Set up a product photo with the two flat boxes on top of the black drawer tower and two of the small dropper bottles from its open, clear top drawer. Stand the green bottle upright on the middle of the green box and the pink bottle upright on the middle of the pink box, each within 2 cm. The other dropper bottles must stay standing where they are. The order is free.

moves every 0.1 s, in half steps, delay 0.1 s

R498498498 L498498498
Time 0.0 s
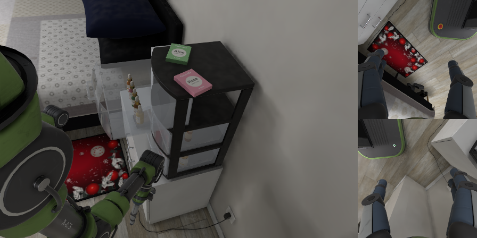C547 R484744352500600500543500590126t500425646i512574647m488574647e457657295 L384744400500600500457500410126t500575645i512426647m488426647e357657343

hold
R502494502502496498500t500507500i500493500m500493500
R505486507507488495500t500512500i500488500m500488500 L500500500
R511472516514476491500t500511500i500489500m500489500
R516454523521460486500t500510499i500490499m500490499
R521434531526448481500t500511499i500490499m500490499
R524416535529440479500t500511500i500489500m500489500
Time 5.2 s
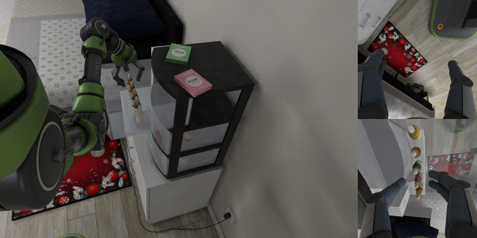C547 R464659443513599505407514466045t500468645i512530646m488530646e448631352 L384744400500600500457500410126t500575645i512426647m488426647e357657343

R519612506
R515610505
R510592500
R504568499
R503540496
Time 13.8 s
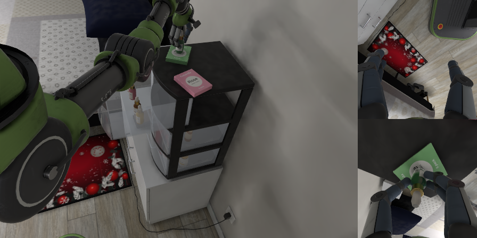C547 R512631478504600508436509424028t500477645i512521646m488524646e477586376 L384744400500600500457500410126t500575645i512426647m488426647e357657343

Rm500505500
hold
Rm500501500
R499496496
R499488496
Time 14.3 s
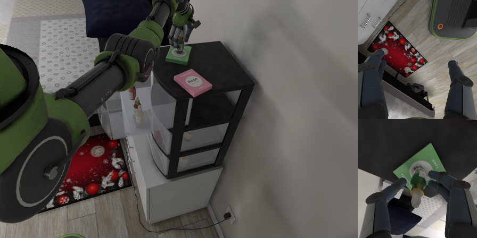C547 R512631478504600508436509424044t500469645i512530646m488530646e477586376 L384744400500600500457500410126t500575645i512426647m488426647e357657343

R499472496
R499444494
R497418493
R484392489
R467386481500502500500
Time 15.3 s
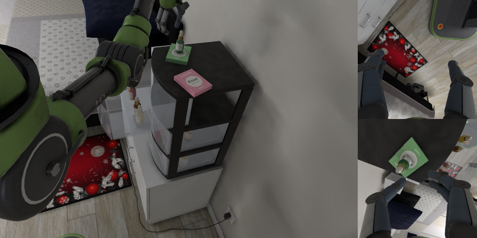C547 R499614472506600508429509430045t500468645i512530646m488531646e470591376 L384744400500600500457500410126t500575645i512426647m488426647e357657343

R376580445501548494500
R380584446501548494500
R382588446501546494500
R392596448501542496500
R401604454501534496500
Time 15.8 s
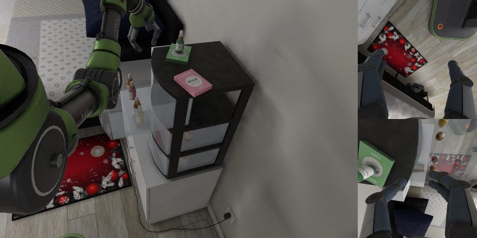C547 R476630462511599507412513454045t500468645i512530646m488531646e455608371 L384744400500600500457500410126t500575645i512426647m488426647e357657343

R416608459498522498500
R431608466498512498500
R452592474
R469572482500502500500
R484544489
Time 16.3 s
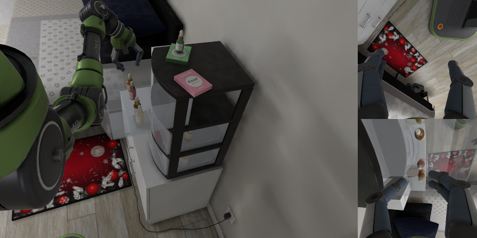C547 R461650456514599505407514466045t500468645i512530646m488531646e446618364 L384744400500600500457500410126t500575645i512426647m488426647e357657343

hold
R497508495
hold
hold
hold
hold
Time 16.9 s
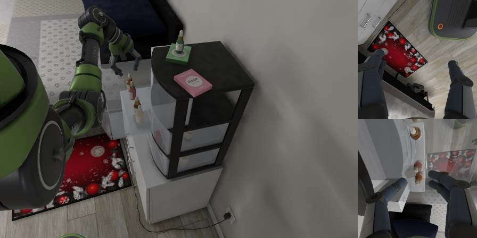C547 R460654455513599505407514466045t500468645i512530646m488531646e445620362 L384744400500600500457500410126t500575645i512426647m488426647e357657343

hold
R502498498
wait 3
R504514499
R508532500
R512558502500502500500
R516578503
R515596505
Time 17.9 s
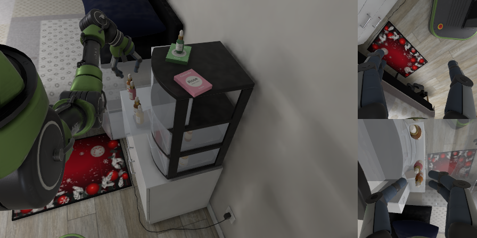C547 R460658456513599505407514466045t500468645i512530646m488531646e446620362 L384744400500600500457500410126t500575645i512426647m488426647e357657343

R515606505
R512604502
R510592502
R504570499
R502550498
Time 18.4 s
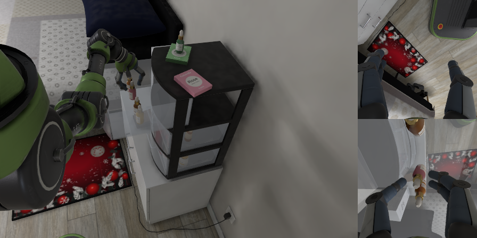C547 R463676457513599504407514467045t500468645i512530646m488531646e447620362 L384744400500600500457500410126t500575645i512426647m488426647e357657343

R501530496
hold
hold
hold
hold
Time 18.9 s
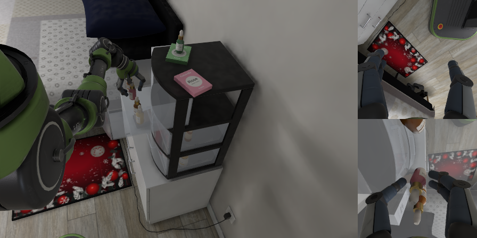C547 R463683457513599505407514467045t500468645i512530646m488531646e447620363 L384744400500600500457500410126t500575645i512426647m488426647e357657343

Rt500503500i500497500m500496500
Rt500504500i500496500m500495500
hold
Rt500504500i500496500m500495500
Rt500504500i500496500m500495500
hold
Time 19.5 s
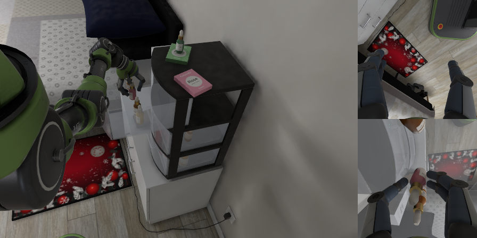C547 R463683457513599505407514467036t500473645i512526646m488526646e447620363 L384744400500600500457500410126t500575645i512426647m488426647e357657343

Rt500504500i500496500m500495500
Rt500504501i500497501m500495500
Ri500497501m500495500
Rt500498500i500496500m500501500
Ri500495500
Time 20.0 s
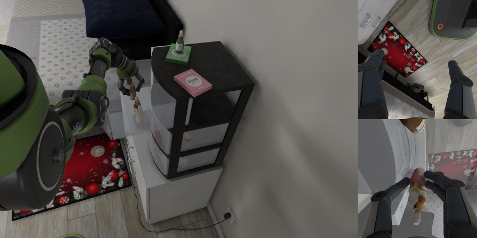C547 R463683457513599505407514467027t500477646i512521647m488521647e447620363 L384744400500600500457500410126t500575645i512426647m488426647e357657343

Ri500495500
Rt500505499i500498499m500496499
Rt500509498i500497498m500493498
R501494496
R501482496i500496498
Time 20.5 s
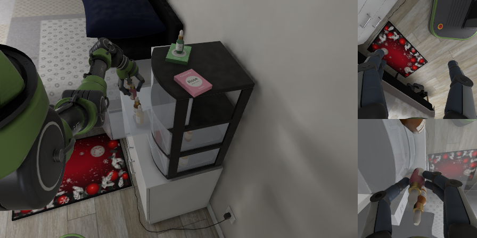C547 R463683457513599505407514467026t500477645i512519646m488520646e447620363 L384744400500600500457500410126t500575645i512426647m488426647e357657343

R501462496t500508498i500494498m500494498
R500430498t500509497i500493498m500492498
R500402498
R499378496
R497362493
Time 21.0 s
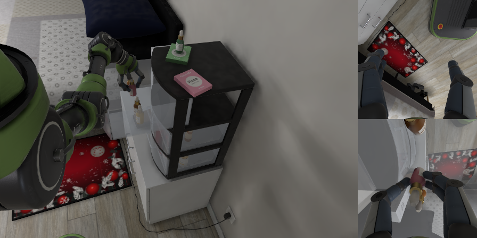C547 R463676457513599505407514467024t500478645i512519646m488520647e447620362 L384744400500600500457500410126t500575645i512426647m488426647e357657343

R495352493t500510497i500491497m500490497
R495348493t500511497i500490497m500489497
R502348492m500489496
R511350488t500512496
R528358481
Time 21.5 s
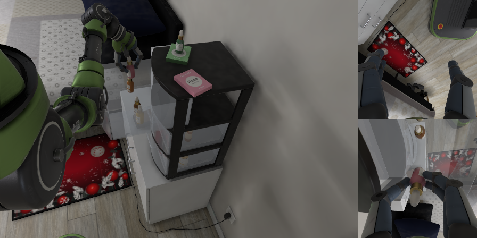C547 R462649457513599505407514467024t500478645i512519646m488520647e446617364 L384744400500600500457500410126t500575645i512426647m488426647e357657343

R550368473
R579394462
R605422455
R625456447
R635482445
